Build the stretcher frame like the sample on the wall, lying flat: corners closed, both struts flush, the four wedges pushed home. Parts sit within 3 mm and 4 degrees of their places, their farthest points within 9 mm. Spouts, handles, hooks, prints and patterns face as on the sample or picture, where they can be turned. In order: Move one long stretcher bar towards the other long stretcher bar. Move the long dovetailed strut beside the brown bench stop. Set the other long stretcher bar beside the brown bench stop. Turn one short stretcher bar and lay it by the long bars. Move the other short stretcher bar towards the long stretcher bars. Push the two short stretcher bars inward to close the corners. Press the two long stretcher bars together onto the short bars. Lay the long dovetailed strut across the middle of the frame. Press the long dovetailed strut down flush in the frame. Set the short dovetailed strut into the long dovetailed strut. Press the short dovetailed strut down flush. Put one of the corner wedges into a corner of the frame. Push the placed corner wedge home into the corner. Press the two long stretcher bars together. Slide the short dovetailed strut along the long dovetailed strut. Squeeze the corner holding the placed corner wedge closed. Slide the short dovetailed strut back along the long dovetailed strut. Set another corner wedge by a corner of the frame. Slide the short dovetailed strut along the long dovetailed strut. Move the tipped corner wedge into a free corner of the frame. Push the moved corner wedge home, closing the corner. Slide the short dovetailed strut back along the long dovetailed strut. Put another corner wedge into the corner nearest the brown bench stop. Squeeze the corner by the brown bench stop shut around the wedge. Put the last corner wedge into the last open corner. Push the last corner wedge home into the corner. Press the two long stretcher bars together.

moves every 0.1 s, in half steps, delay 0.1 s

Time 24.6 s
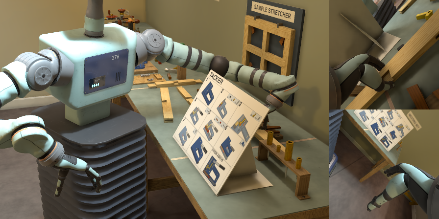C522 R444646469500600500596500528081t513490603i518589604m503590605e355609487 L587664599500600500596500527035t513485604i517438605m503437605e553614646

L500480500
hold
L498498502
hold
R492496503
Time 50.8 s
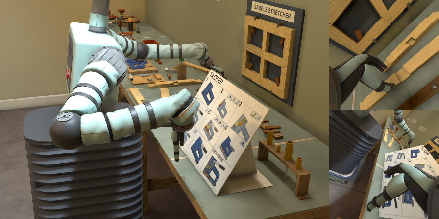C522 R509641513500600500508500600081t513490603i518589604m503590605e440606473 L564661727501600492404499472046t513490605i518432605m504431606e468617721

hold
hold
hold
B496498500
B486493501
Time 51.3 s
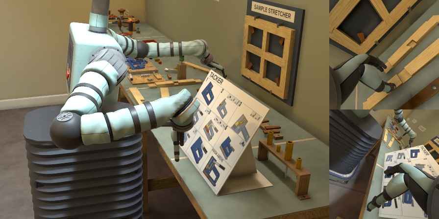C522 R509641513500600500508500600081t513490603i518589604m503590605e441606473 L564659727501600492404498472046t513490605i518432605m504431606e468616721

B472486503
B460481504
B454478504
B455478504
B463482504
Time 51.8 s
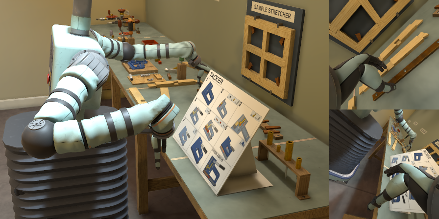C522 R493640499500600500507500600081t513490603i518589604m503590605e427606461 L546658715501600492404499470046t513490605i518432605m504431606e452616710

B475488502
hold
hold
hold
hold
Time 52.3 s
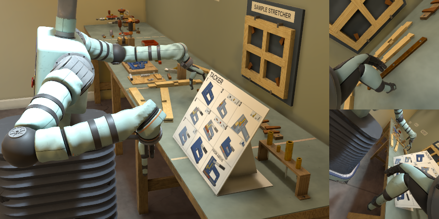C522 R488641494499600499506501600081t513490603i518589604m503590605e420606452 L539660709501600492405498470046t513490605i518432605m504431606e443616701

hold
hold
hold
hold
L502500502
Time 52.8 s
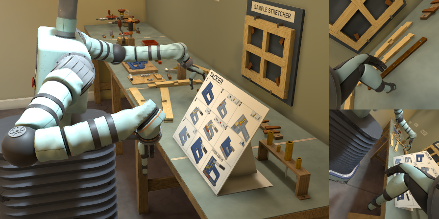C522 R487641493500600500506500600081t513490603i518589604m503590605e420606453 L539659709501600492405499470046t513490605i518432605m504431606e443616701

hold
L494496499t500501500i500499500
L477496491502504500500
L460498482502508500500t500502500i500498500m500498500
L437498473502512500500
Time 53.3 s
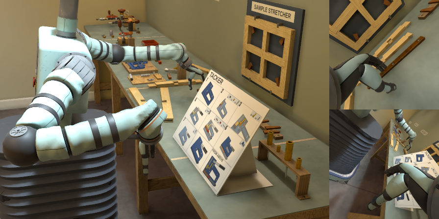C522 R488641494500600500506500600081t513490603i518589604m503590605e420606453 L536659708501600493404499472047t513491605i518431605m504431606e441616702

L418498466504514501500t500503500i500498500m500498500
L409498460506516501500i500498500m500498500
L405498458504518501500t500503500i500497500m500498500
L409498458504518501500m500498500
L417498461504516501500t500502500i500498500m500498500
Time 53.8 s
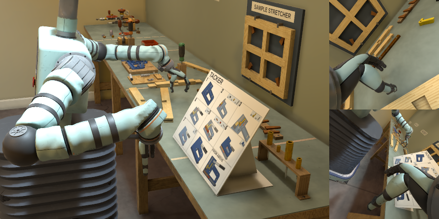C522 R488641494500600500506500600081t513490603i518589604m503590605e420606453 L514659698501600498401500486054t513494605i518428605m504428606e420616711

L434500470502514500500
L457498479500510502500
L477498491500504502500
hold
hold
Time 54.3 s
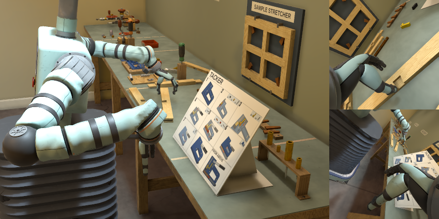C522 R488641494500600500506500600081t513490603i518589604m503590605e420606453 L501659692500600500400500494056t513495605i518426605m504426606e407611714

hold
L498516500
L498536500
L498542500
L498540500
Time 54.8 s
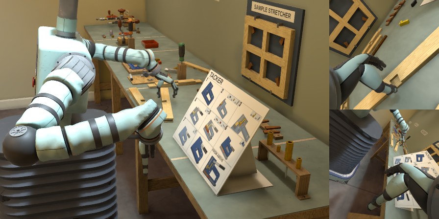C522 R488641494500600500506500600081t513490603i518589604m503590605e420606453 L501665692500600500400500494056t513495605i518426605m504426606e407614713

L498534500
L498526500
L498514500
L498504500502500500500
L498498500
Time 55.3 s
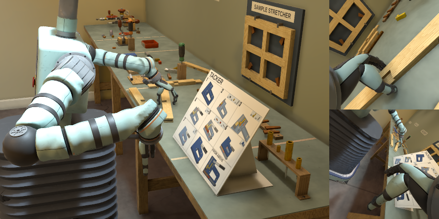C522 R488641494500600500506500600081t513490603i518589604m503590605e420606453 L501672692500600500400500494056t513495605i518426605m504426606e407619711

Lt500498500i500502500m500503500
Lt500496500i500505500m500505500
Lm500505500
Lt500496500i500505500m500505500
Lt500496500i500505500m500505500
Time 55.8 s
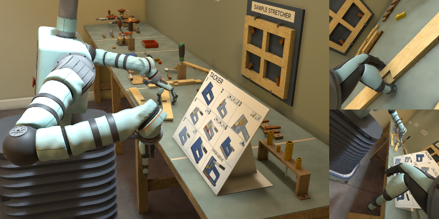C522 R488641494500600500506500600081t513490603i518589604m503590605e420606453 L501672692500600500400500494050t513492605i518430605m504430606e407619711

Lt500496500i500505500m500505500
Lt500496500i500505500m500506500
Lt500496500i500505500m500506500
Lt500496500i500505500m500506500
Lt500501500i500505500m500500499
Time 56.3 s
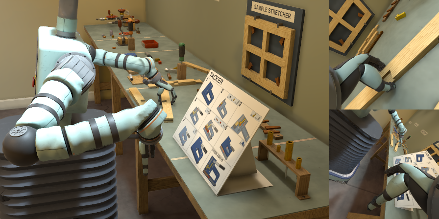C522 R488641494500600500506500600081t513490603i518589604m503590605e420606453 L501672692500600500400500494038t513488605i518438605m504438606e407619711

Lt500493499i500504499m500502499
Lt501485497i500507498m500505498
Lt501478495i500510497m500507498
Lt501480496i499511497
Lt501480496i499513497m500509498
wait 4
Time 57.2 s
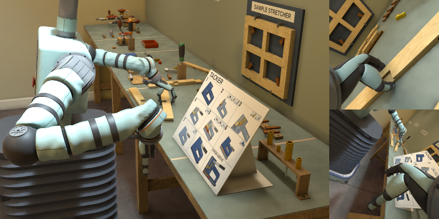C522 R488641494500600500506500600081t513490603i518589604m503590605e420606453 L501672692500600500400500494035t513486604i517439605m503439605e407619711

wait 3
L498496500
L498486500
L498474500
L498458500
L498446500
L498448500
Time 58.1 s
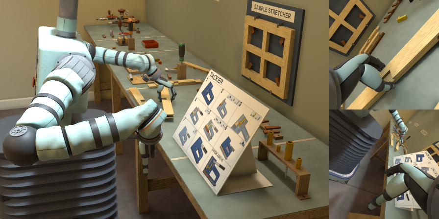C522 R488641494500600500506500600081t513490603i518589604m503590605e420606453 L501668692500600500400500494035t513486604i517439605m503439606e407616712

L500460500
L500476500
hold
L498496500
hold
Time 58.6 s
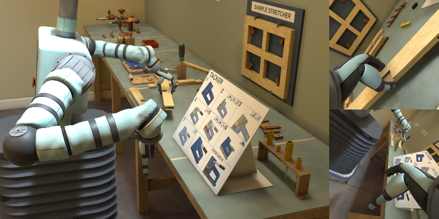C522 R488641494500600500506500600081t513490603i518589604m503590605e420606453 L501659692500600500400500494035t513486604i517439605m503439606e408611714

hold
hold
L515498510500498500500
L533500521500494500500
L556504534500490500500
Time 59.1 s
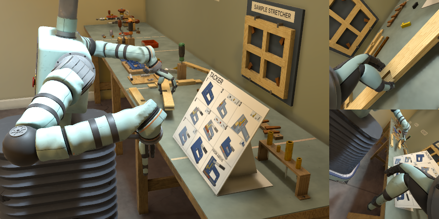C522 R488641494500600500506500600081t513490603i518589604m503590605e420606453 L502659693500600500400500494035t513487604i517439605m503439606e409611713

L572506545500486498500
L582506550502484498500
L583504553502484498500
L582504550502484498500
L574504545502486498500
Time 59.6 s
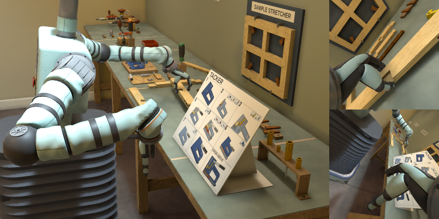C522 R488641494500600500506501600081t513490603i518589604m503590605e420606453 L523662705499600500402499481035t513486604i517439605m503439606e426617708

L558502535502490498500
L539500524502492498500
L516498513
hold
L498496500
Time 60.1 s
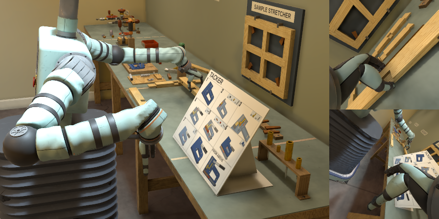C522 R488641494500600500506500600081t513490603i518589604m503590605e420606453 L536663713499600501404500473035t513486604i517439605m503439606e440617702

hold
L498498500
L500510500
L500522500502500500500
L498528500
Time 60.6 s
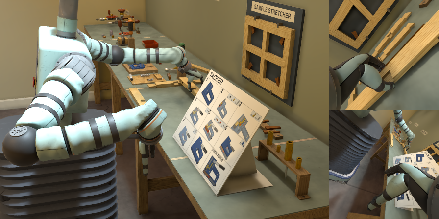C522 R488641494500600500506500600081t513490603i518589604m503590605e420606453 L537665713500600501404500473035t513486604i517439605m503439606e441618702

L498530500
L498524500
L498514500
hold
hold
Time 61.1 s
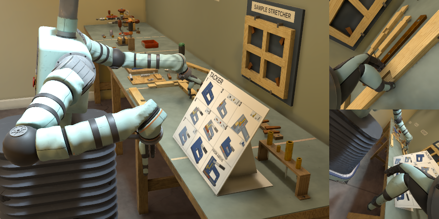C522 R488641494500600500506500600081t513490603i518589604m503590605e420606453 L537672713500600502404500473035t513487604i517439605m503439606e441621700

hold
L498498500t500490499i500506499m500504499
Lt499500500i500501500m500501500
Lt500501500i500499500m500499500
Lt500501500i500498500m500498500
Lt500501500i500497500m500497500
Lt500502500i500497500m500497500
L498496500t500507500i500491500m500490500
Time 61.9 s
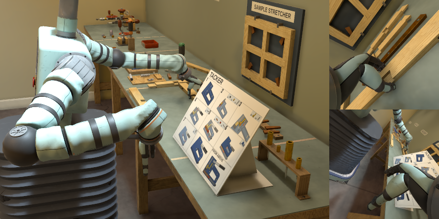C522 R488641494500600500506500600081t513490603i518589604m503590605e420606453 L537673713500600502404500473040t513489605i517437605m503436606e441621700

Lt500506500
Lt500503500
Li500497500
hold
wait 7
L498490500
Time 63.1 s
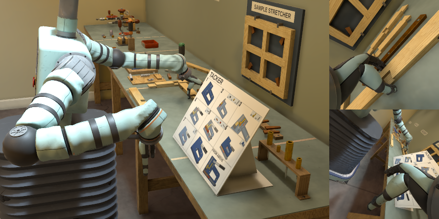C522 R488641494500600500506500600081t513490603i518589604m503590605e420606453 L537672713500600502404500473055t512494605i518427605m503427606e441621700

L498476500
L498460500
L496448499
L496448499
L498456500
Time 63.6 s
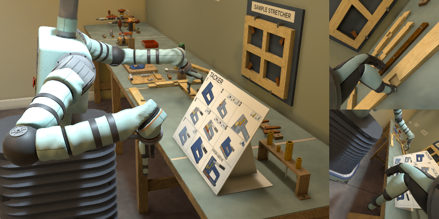C522 R488641494500600500506500600081t513490603i518589604m503590605e420606453 L537664713500600502404500473055t512494605i518427605m503427606e441618702

L500470500
hold
hold
hold
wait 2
B505495500
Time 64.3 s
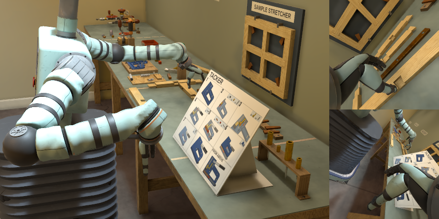C522 R488641494500600500506500600081t513490603i518589604m503590605e420606453 L537659713500600502404500473055t512494605i518427605m503427606e441616703

B514487500
B524478500
B533470500
B540464500
B544461500
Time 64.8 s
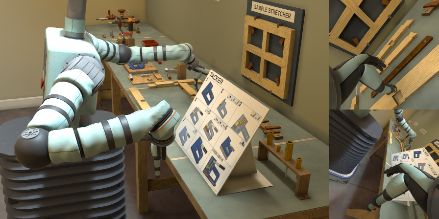C522 R499640488500600499506501600081t513490603i518589604m503590605e432606447 L548659708500600502404501473055t512494605i518427605m503427606e453616697

B545459501
B544460501
B540463500
B535468500
B528475500
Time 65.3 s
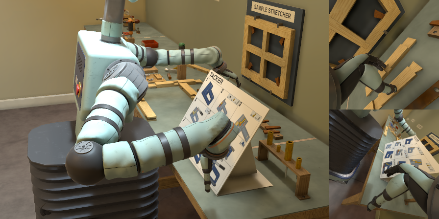C522 R529641474499600500506500600081t513490603i518589604m503590605e461606433 L578659694499600502404500473055t512494605i518427605m503427606e481616683

B519483500
B508492500
hold
hold
L496496501
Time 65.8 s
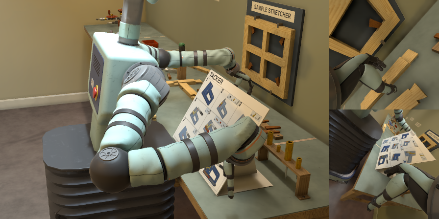C522 R540641469499600500506500600081t513490603i518589604m503590605e471606428 L589659689499600502404500473055t512494605i518427605m503427606e491616678

hold
hold
hold
hold
hold
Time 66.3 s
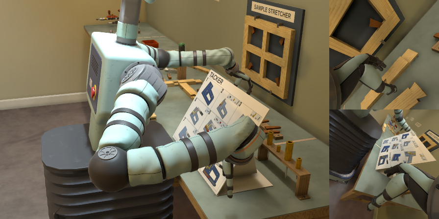C522 R540641469499600500506500600081t513490603i518589604m503590605e472606428 L588659689499600502404500473055t512494605i518427605m503427606e492616678

hold
L502498514500498500500
L507498531498494500500t500501500i500499500m500499500
L509498548498490500500
L510500556498490500500i500499500
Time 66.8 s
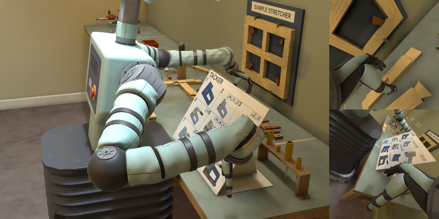C522 R539641469500600500506500600081t513490603i518589604m503590605e472606428 L589659692500600501404500471055t512495605i518427605m503427606e493615677

L509500548498492498500
L505496533500494498500
L502496516
L499496504500498500500
hold
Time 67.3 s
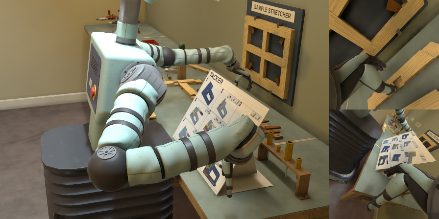C522 R539641469500600500506500600081t513490603i518589604m503590605e471606428 L591659703500600500406500465056t512495605i518426605m503426606e499613675

hold
L498518502
L498538502502502500500
L498542500
L498538500
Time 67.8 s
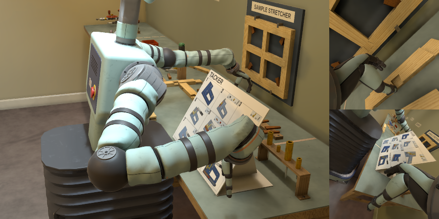C522 R539641469500600500506500600081t513490603i518589604m503590605e471606428 L591664703500600500407500464056t512495605i518426605m503426606e500615674

L498532500
L498526500
L498512500500500498500
hold
hold
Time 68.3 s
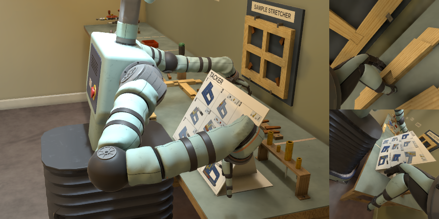C522 R539641469500600500506500600081t513490603i518589604m503590605e471606428 L592672703500600500406500465056t512495605i518426605m503426606e501618671

L496498499t500498500i500502500m500503500
Lt500496500i500505500m500505500
Lt500496500m500505500
L498496500t500496500i500505500m500505500
Lt500496500i500505500m500506500
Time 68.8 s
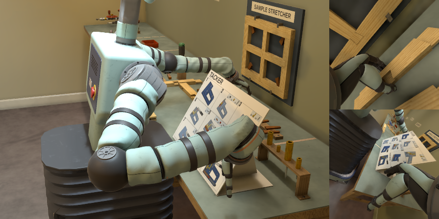C522 R539641469500600500506500600081t513490603i518589604m503590605e471606428 L591673703500600500406500465048t513492605i518431605m503431606e501618671

Lt500496500i500505500m500506500
Lt500496500i500505500m500506500
Lt500496500i500505500m500506500
Lt500501500i500505500m500501500
Li500505500m500500499
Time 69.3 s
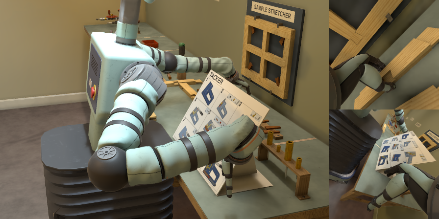C522 R539641469500600500506500600081t513490603i518589604m503590605e471606428 L591672703500600500406500465038t513488605i517437605m503438606e501618671

Lt500495500i500502500m500503499
Lt501486498i500505498m500506498
Lt502478496i500509497m500508498
Lt502479496i500511497
Lt501479496i500512498m500509498
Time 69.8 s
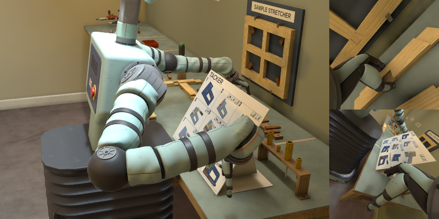C522 R539641469500600500506500600081t513490603i518589604m503590605e471606428 L591673703500600500406500465035t513487605i518439605m503439605e501618671

Lt501480496
hold
Li499512497
hold
hold
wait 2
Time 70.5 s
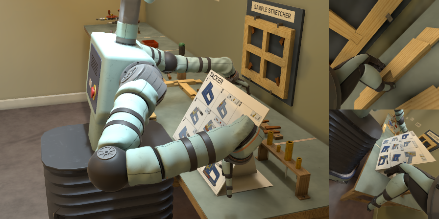C522 R539641469500600500506500600081t513490603i518589604m503590605e471606428 L591672703500600500406500465035t513487605i517440605m503440606e501618671

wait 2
L498496500
L498486500
L498474500
L498458500
L496446499
L496448499
